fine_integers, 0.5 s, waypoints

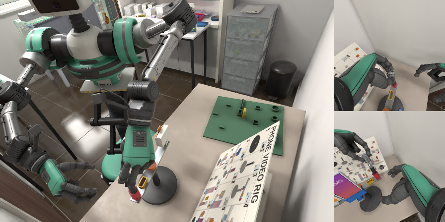R 611 164 212, -31 70 -64, 92 40 -1, 72, tips 14 3 124, 24 90 126, 6 91 125, -10 40 66, -21 39 60. L 630 290 281, 15 -43 -89, -95 -32 -1, 21, tips 15 -28 125, 24 -63 125, 7 -64 126, -10 -43 56, -22 -42 51. Base. Camera 869 475 721, -72 -14 -68, -7 99 -12
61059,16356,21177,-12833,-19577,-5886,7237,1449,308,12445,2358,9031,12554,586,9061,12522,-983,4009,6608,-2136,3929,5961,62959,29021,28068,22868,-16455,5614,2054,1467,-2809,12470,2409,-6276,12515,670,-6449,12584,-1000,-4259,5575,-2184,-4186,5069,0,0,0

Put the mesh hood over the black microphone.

61049,16358,21187,-12833,-19578,-5886,7237,1416,320,12440,2356,9047,12553,584,9076,12524,-950,4023,6571,-2067,3935,5884,62827,28998,26056,23233,-16849,5504,522,1471,-3825,12246,2353,-5944,12416,639,-5825,12366,-1018,-4281,5549,-2146,-4185,5066,-10,0,3
